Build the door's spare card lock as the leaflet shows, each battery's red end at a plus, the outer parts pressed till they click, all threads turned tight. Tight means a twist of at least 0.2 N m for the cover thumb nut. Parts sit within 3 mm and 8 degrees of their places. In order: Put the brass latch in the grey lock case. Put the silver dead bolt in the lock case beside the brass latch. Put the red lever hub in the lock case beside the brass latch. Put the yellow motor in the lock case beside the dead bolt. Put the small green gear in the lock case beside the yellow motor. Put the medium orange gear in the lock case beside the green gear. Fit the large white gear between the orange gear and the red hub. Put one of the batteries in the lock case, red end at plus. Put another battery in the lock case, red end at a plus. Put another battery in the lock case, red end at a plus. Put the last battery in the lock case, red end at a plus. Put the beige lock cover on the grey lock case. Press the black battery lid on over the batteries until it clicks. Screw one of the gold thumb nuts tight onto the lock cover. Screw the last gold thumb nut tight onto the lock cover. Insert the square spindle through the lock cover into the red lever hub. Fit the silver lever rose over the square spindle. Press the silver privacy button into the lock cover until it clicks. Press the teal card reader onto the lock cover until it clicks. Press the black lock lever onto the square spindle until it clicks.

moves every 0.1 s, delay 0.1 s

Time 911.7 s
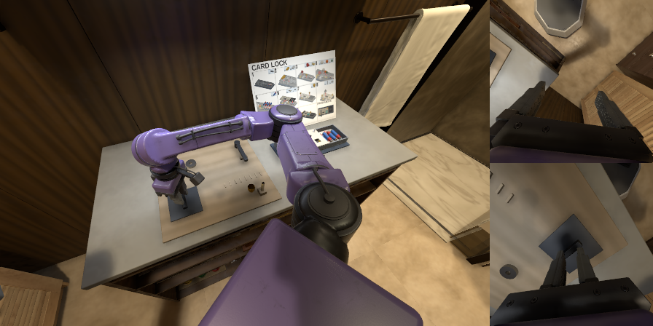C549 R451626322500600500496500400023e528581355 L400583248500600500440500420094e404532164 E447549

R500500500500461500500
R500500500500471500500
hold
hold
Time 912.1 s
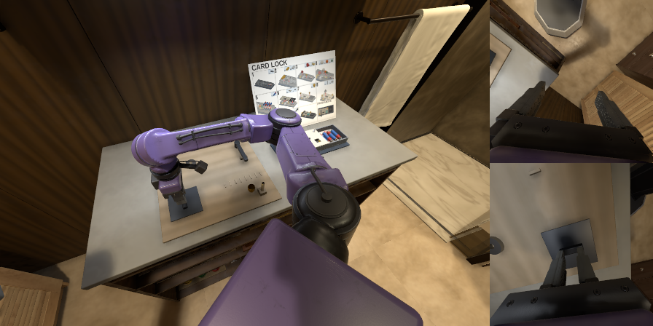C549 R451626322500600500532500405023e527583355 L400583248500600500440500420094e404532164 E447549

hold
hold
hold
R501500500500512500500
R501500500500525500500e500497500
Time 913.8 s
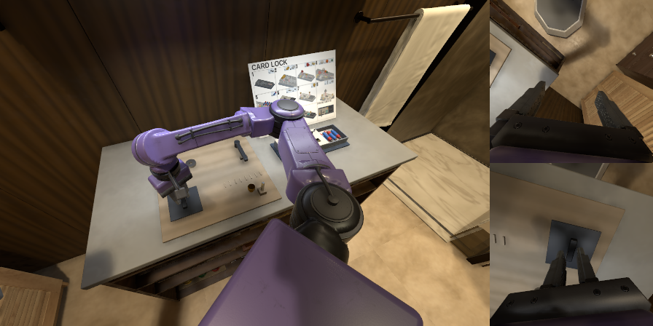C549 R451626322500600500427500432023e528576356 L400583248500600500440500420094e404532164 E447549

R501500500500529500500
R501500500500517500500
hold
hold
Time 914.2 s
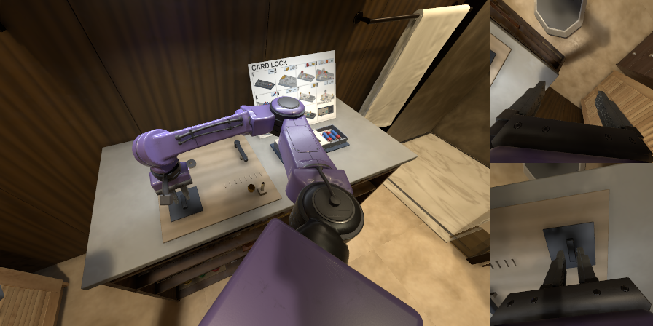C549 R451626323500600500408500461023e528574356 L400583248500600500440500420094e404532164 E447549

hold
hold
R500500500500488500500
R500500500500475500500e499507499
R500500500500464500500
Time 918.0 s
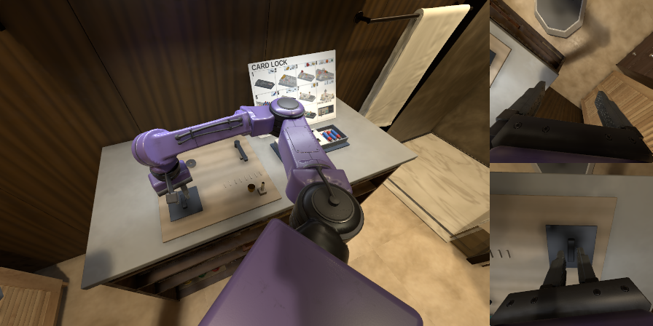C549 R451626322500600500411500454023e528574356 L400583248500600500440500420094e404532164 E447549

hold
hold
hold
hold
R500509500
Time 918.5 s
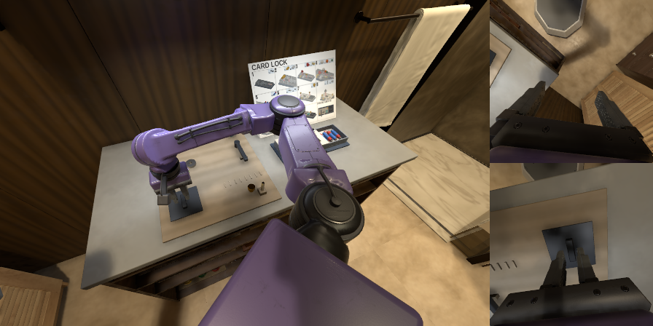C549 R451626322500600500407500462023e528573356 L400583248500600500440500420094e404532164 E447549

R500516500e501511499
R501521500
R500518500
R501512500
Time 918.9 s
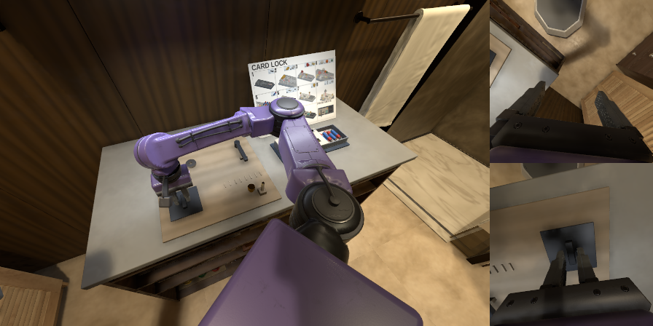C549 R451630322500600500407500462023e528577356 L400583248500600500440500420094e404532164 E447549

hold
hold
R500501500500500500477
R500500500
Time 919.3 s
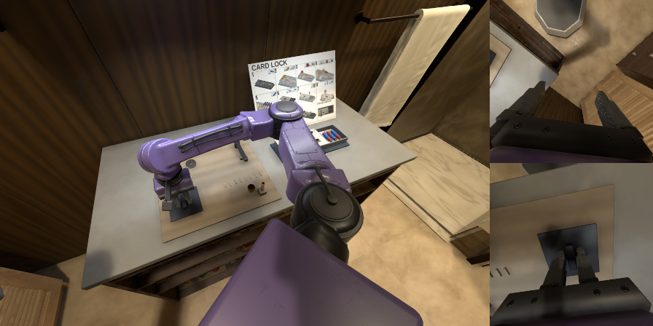C549 R451633322500600500407500462021e528577356 L400583248500600500440500420094e404532164 E447549

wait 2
R500498500
R502486501500499500500
R505472503500496500500
R518459510500491500500
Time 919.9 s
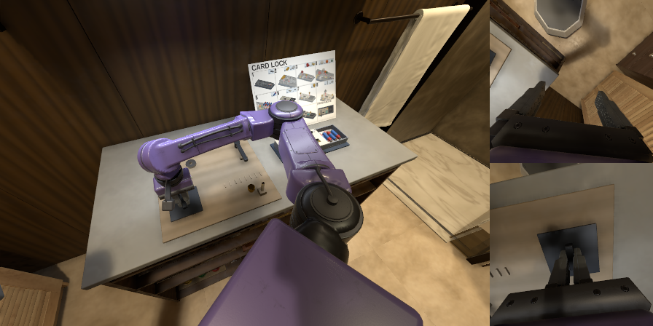C550 R451631322500600500408500462013e529576356 L400583248500600500440500420094e404532164 E447549

R532453518500486500500e537485500
R550457528500481500500e558491497
R562465535500479500500
R571477540500478499500
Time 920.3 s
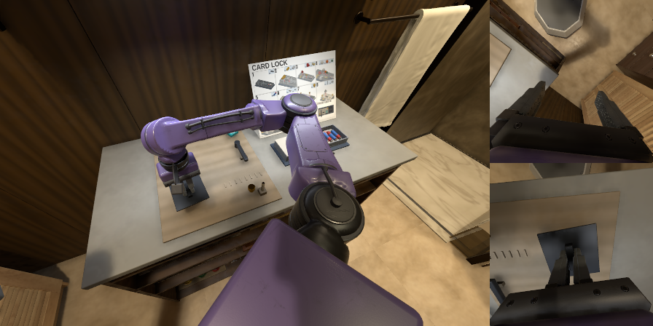C549 R461617328499600500414499449013e544572355 L400583248500600500440500420094e404532164 E447549

R575487541500477499500
R576494542500477499500
R577498542500477499500
R577499543500477499500
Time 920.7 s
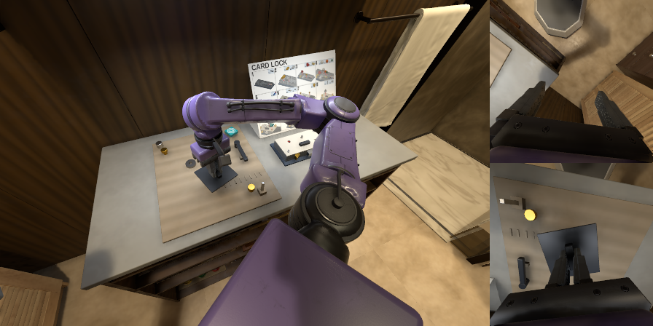C550 R481613339499600500427499432013e563572349 L400583248500600500440500420094e404532164 E447549

R578500543500477499500e566506450
R578500543500477499500e557506448
R578501543501477499500
R577501543501477499500
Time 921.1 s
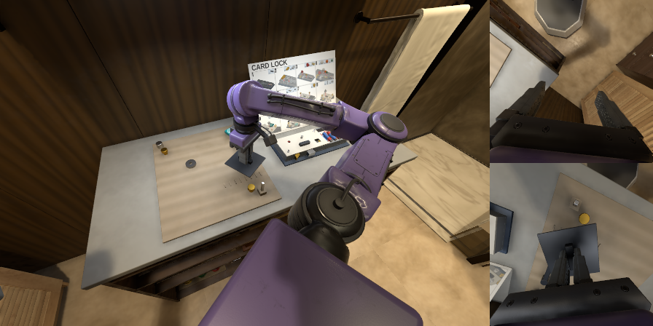C550 R504613352499600499446499416013e585574335 L400583248500600500440500420094e403532164 E447549

R578500543501477499500
R578500543500477499500
R578500543500477499500
R578501543500477499500
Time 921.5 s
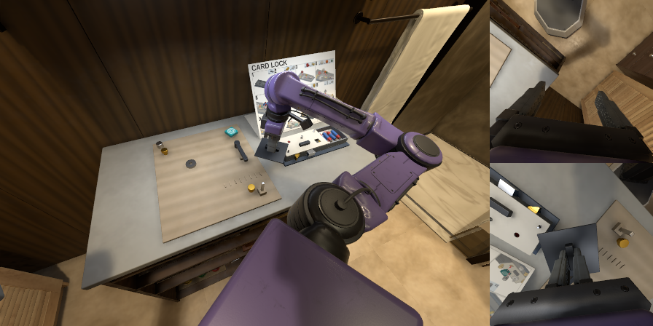C549 R530613367499600500471499404013e597580318 L400583248500600500440500420094e403532164 E447549

R578501543501477499500e505521485
R578501543501477499500
R578501543501477499500
R578501543500477499500e497509503
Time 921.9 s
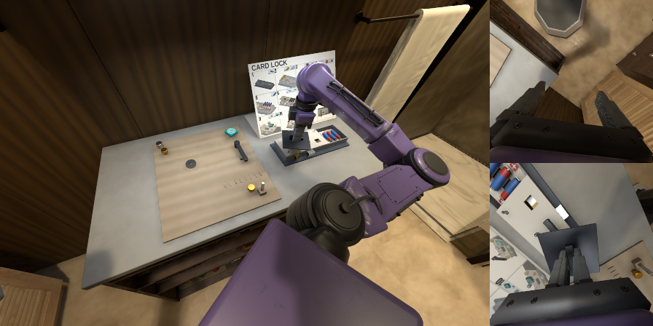C549 R551613379499600500492500400013e598584314 L400583248500600500440500420094e403532164 E447549

R577503543500478499500e496502507
R577507542500478499500e493503512
R574513540501478499500
R564521535501480499500
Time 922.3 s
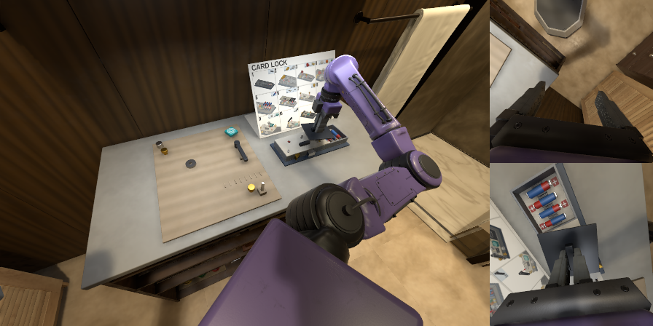C549 R578614393499600499518499402013e596587317 L400583248500600500440500420094e403532164 E447549

R551526528501482499500
R532522518501488499500
R517513509
hold
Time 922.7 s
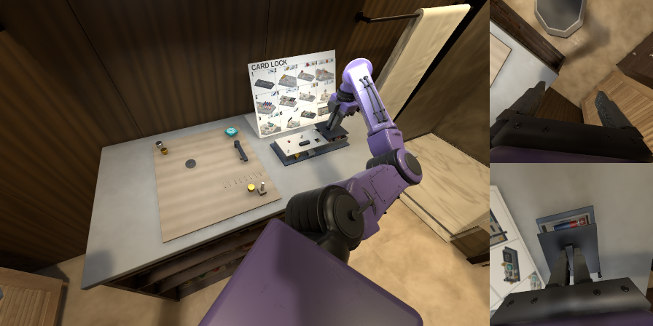C550 R593621402499600499536500407013e593591322 L400583248500600500440500420094e403532163 E447549

hold
hold
hold
R501504502501500499500
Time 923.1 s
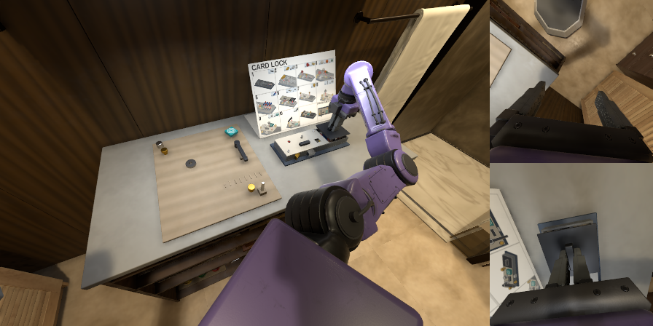C549 R594622402500600500537500407013e593591322 L400583248500600500440500420094e404532164 E447549

R501507503503499498500
R501509502
R500509501502500499500
R500507500
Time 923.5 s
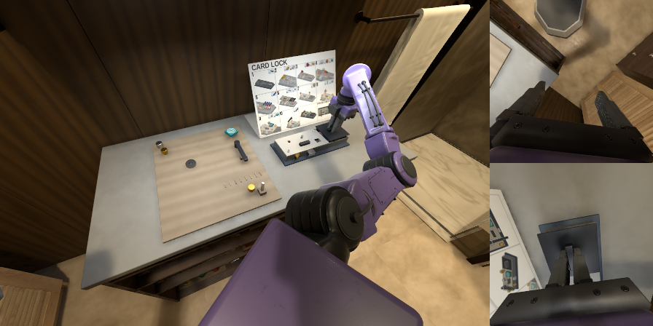C549 R594624403502600502537502407013e593593321 L400583248500600500440500420094e404532164 E447549

R500505500
R499502497
R498502494
R498503493499500500500
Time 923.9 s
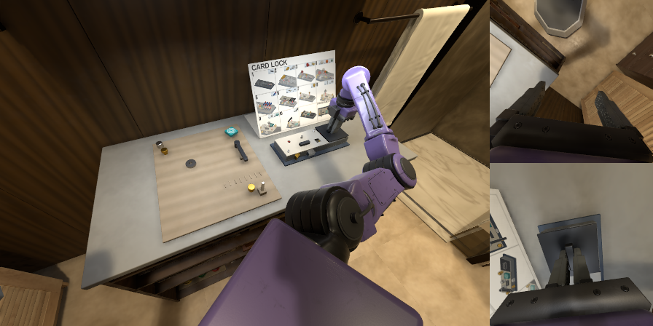C549 R594625403501600503537502407013e593594320 L400583248500600500440500420094e404532164 E447549

R499504495498500501500
R499503498497500501500
R499504499497499501500
R500503500
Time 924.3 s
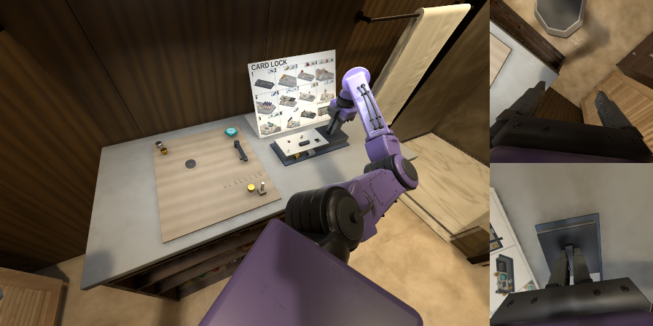C550 R594626402501600501537501407013e593593320 L400583248500600500440500420094e403532163 E447549

R500503501
R501503501
hold
hold
hold
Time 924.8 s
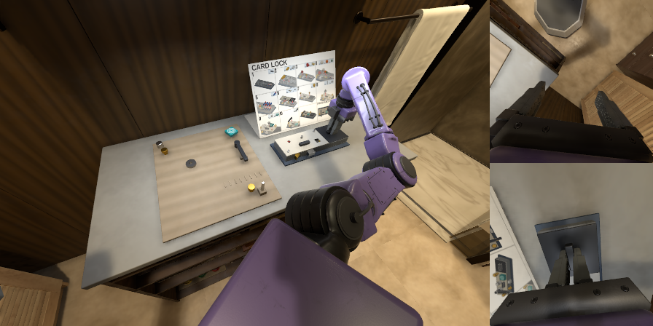C549 R594626402500600500537500407013e593593321 L400583248500600500440500420094e404532164 E447549

R500509501
R500515501
R500516501
R501514501
R500506501e499504500
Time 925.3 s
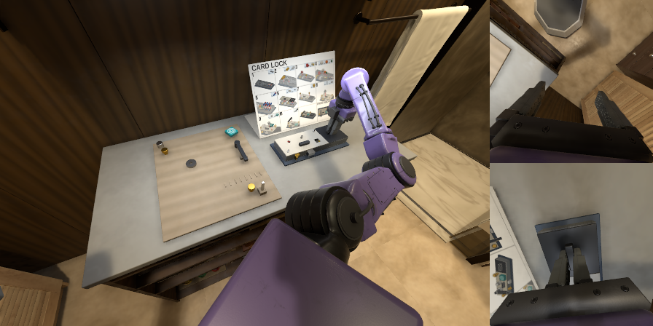C549 R594626403500600501538501407013e593593323 L400583248500600500440500420094e404532165 E447549

R501499501e499501501
R501498501
R500497501
hold
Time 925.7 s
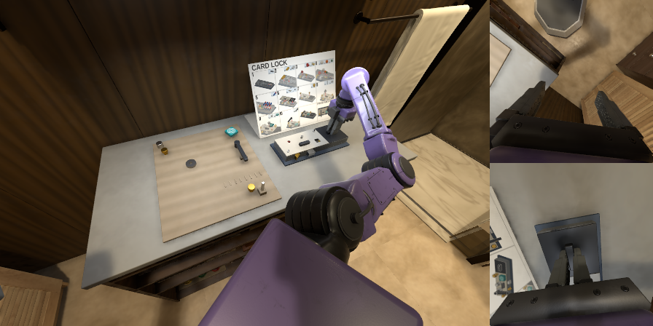C549 R594626402500600500537500407013e592594321 L400583248500600500440500420094e404532164 E447549

hold
hold
R500497501499500500510
R500497501499500500504
R499496501
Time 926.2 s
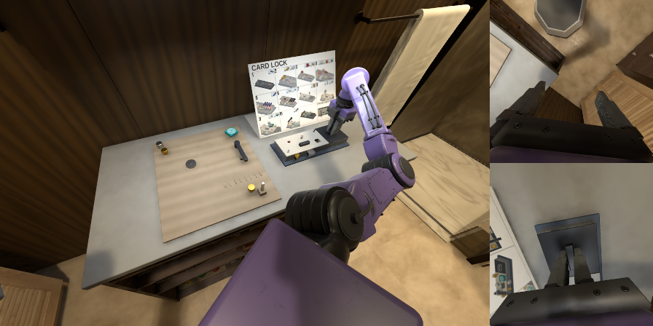C549 R594626402500600500537500407017e592593322 L400583248500600500440500420094e403532164 E447549

R495489499
R488480497500498500500
R469476492500495500500
R449479488500491500518
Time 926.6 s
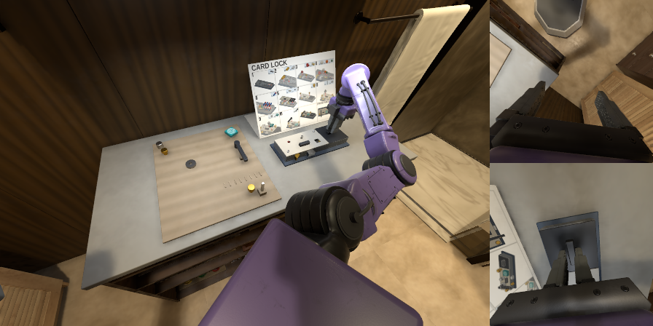C550 R592623402501600499538499408017e592592322 L400583248500600500440500420094e403532164 E447549

R430486483500488500500
R419493481500486501500
R413497480500485501500e498495505
R411499480499485501500e493494513
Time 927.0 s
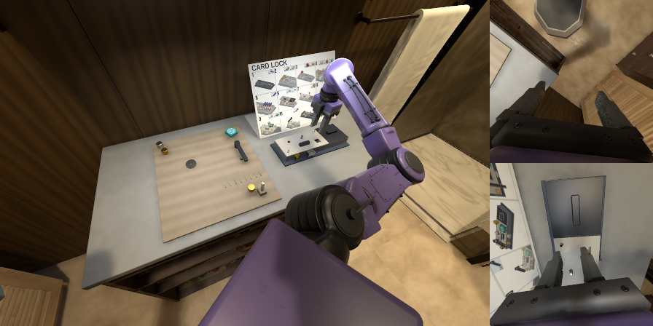C549 R569618397501600500551500414035e594588321 L400583248500600500440500420094e403532164 E447549

R409500480499485501500
R409500481499484501500
R409500482500484501500
R409500483500484501500
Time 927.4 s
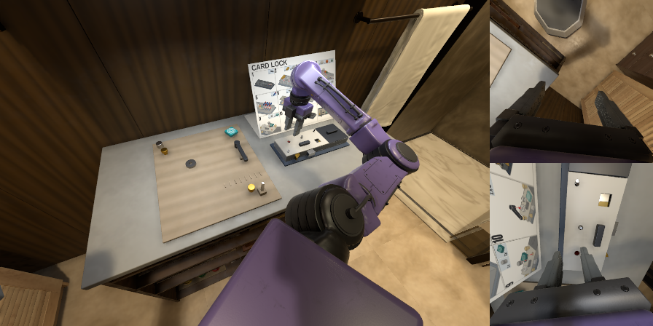C549 R544618392501600500563499422035e591586325 L400583248500600500440500420094e404532164 E447549

R409500484500485501500
R409500485500485501500
R408501486500485501500
R408500487500484501500
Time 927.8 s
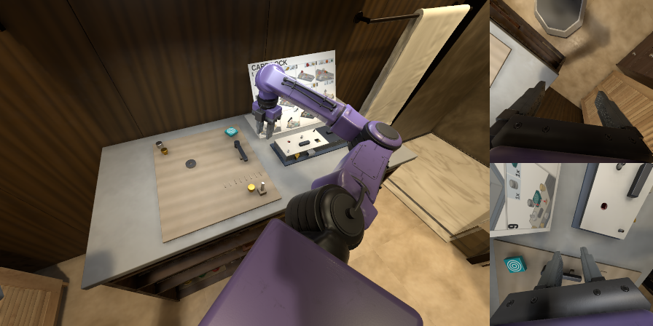C549 R516618387501600500575499433035e583580336 L400583248500600500440500420094e403532164 E447549

R408500487500484500500
R408500488500484501500
R408500489500485501500
R408500490500485501500
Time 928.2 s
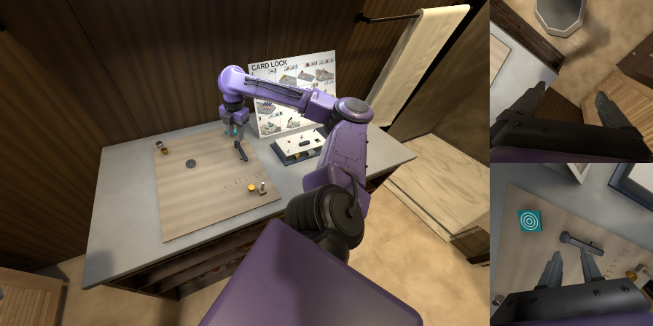C549 R485618383501600499586499449035e561568350 L400583248500600500440500420094e404532164 E447549

R408500492500485501500
R407500492501484501500e416483511
R407501493501484501500e413490504
R407502494501484501500e411496496
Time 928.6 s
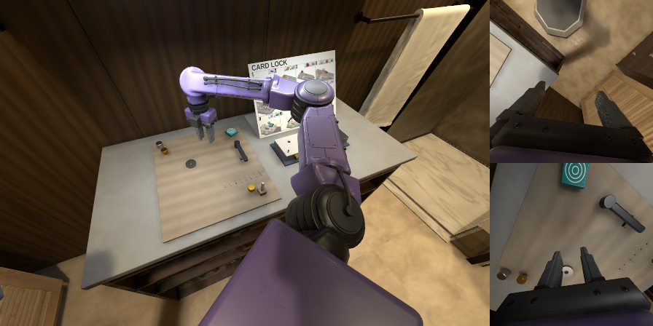C549 R457618381501600499593498463035e536562355 L400583248500600500440500420094e404532164 E447549

R408506495500485501500e408503488
R410511495500485502500
R422519496501486502500
R437525497501488502500
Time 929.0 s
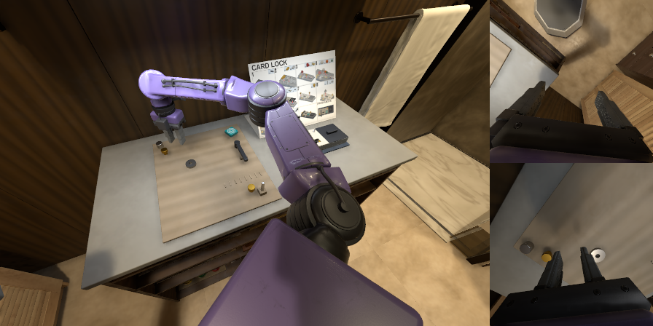C549 R430621379501600499598499479035e508564350 L400583248500600500440500420094e404532164 E447549

R459521499501492501500
hold
R492504501501498501500
hold
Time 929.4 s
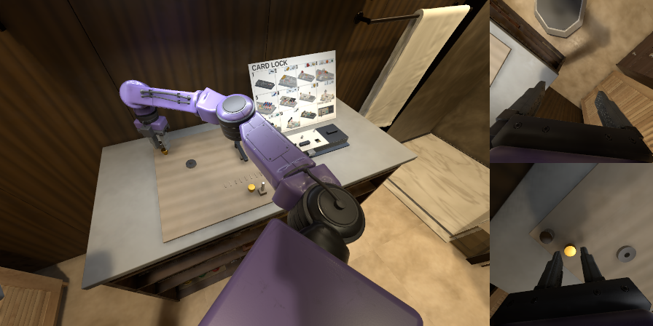C549 R420626379501600499599499485035e496567345 L400583248500600500440500420094e404532164 E447549

R500500500
hold
hold
R500508501
R500515502
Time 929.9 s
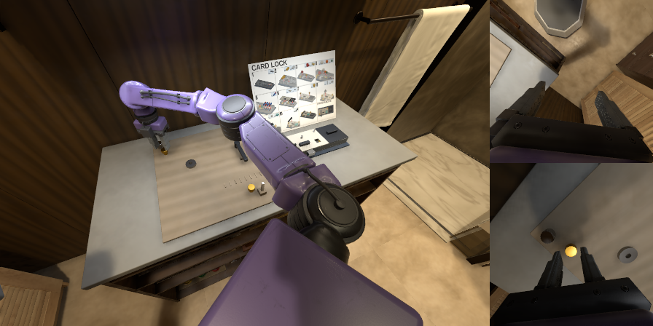C549 R419626379500600500599500486035e496567345 L400583248500600500440500420094e404532164 E447549

R500520502
R500518501
R499512500
R500506500
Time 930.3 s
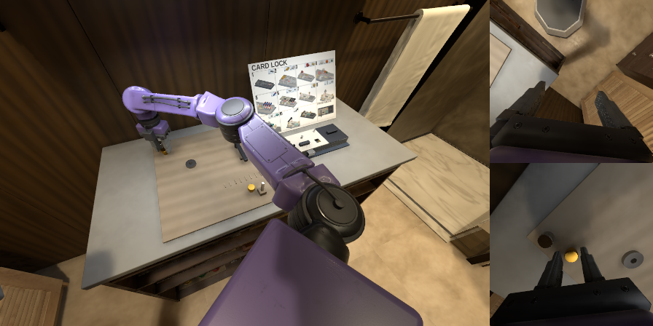C550 R419631380500600500599500486035e495569345 L400583248500600500440500420094e404532164 E447549

hold
R500500500500500500465
hold
hold
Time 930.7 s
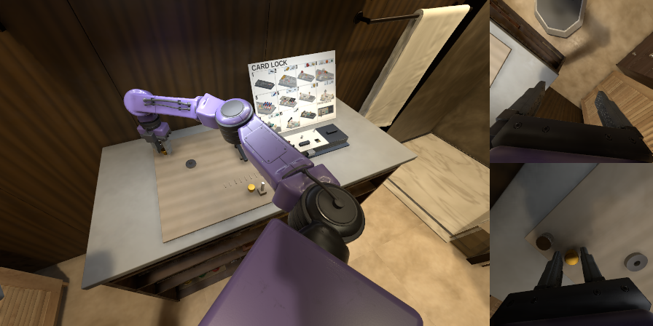C549 R419632380500600500599500486024e495570345 L400583248500600500440500420094e403532164 E447549

hold
R501498500
R503486500500499500500
R508471500500497500500
R525459499500493500500e533480515
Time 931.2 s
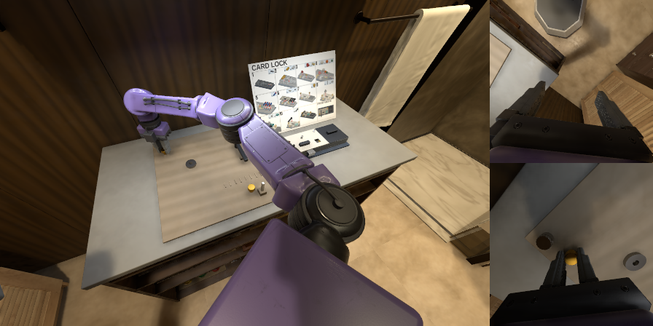C550 R420630380500600500599500487024e496568345 L400583248500600500440500420094e404532164 E447549

R544456498500489500500e554480523
R565462498500487500500
R579471499500485500500
R587483500499484500500
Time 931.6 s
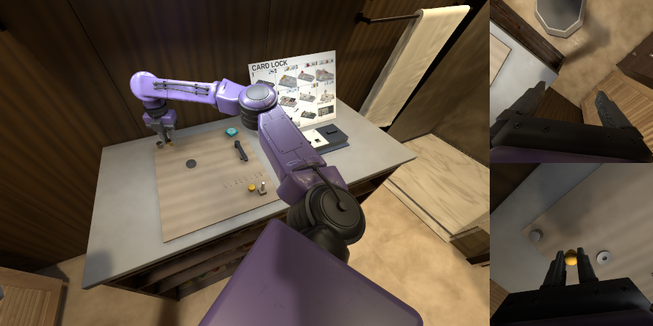C549 R436617379499600501600501499024e516563353 L400583248500600500440500420094e404532164 E447549

R590491500499483499500
R591497501499483499500
R591499503499483499500
R591500506499484499500
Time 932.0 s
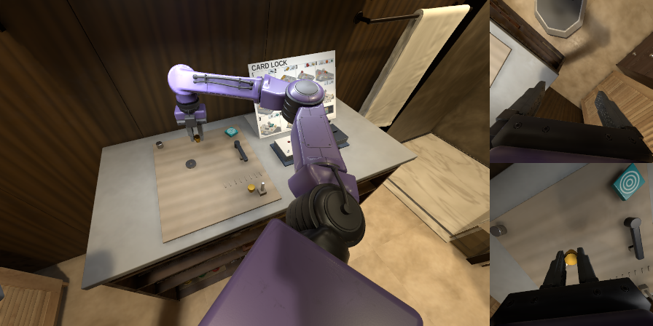C549 R463615380499600501599501517024e544564354 L400583248500600500440500420094e404532164 E447549

R591500508499484499500
R591501510499484499500
R591501511500483499500
R591501513500483499500
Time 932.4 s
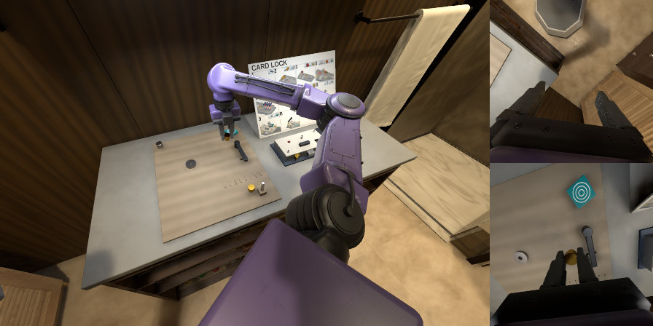C550 R487615382499600500595501531024e562569350 L400583248500600500440500420094e403532164 E447549

R591500514500483499500
R590500516500483499500e548523463
R590500518500483499500e540521464
R589501520500483499500e533519466
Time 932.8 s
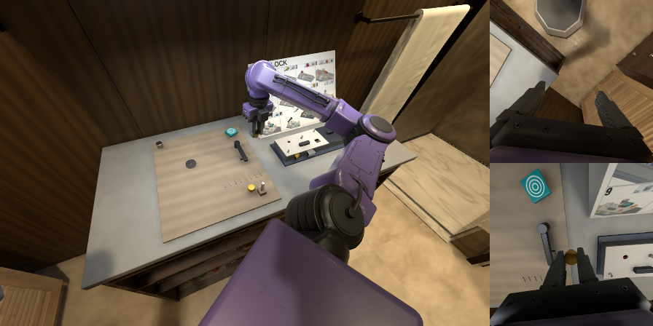C549 R518615387499600500587501550024e583579336 L400583248500600500440500420094e403532164 E447549

R590500522500484499500
R589500524500484499500
R589501525500484499500
R587503527500483499500
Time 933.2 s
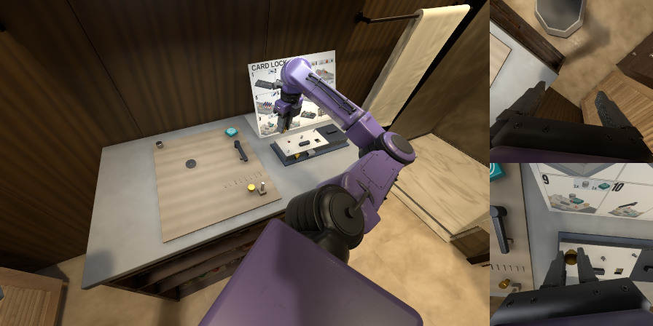C549 R542615393499600500578501562024e589584329 L400583248500600500440500420094e403532164 E447549

R585505528500484499500
R576510526500485499500
R565513522500487499500
R544511515500491499500
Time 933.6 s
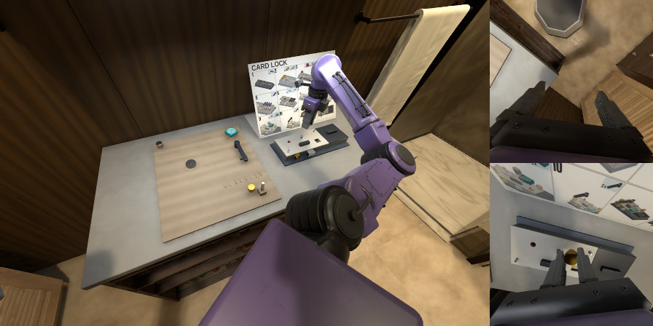C550 R569617402499600500565501576024e591589325 L400583248500600500440500420094e403532164 E447549

hold
hold
hold
hold
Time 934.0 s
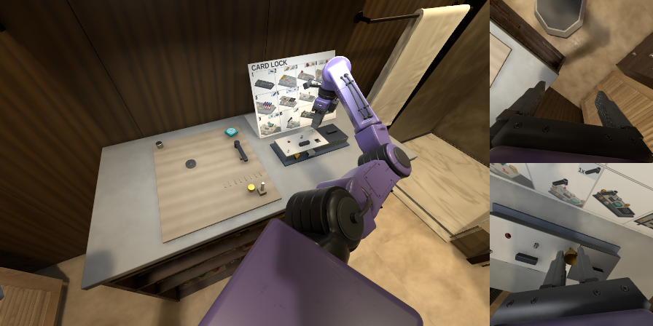C550 R575619404500600500562500578024e590590326 L400583248500600500440500420094e403532164 E447549

hold
R500505500
R500510500
R500514500
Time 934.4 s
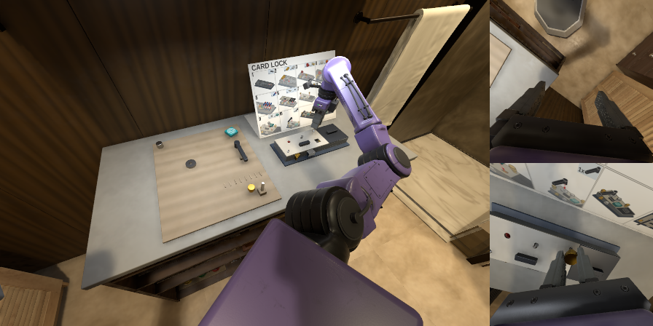C549 R575620404500600500562500579024e590591326 L400583248500600500440500420094e403532164 E447549

R500513500500504500500
R500509500500522500500e501503497
R500505500500544500500e503497497
R500502500500563500500e504493497
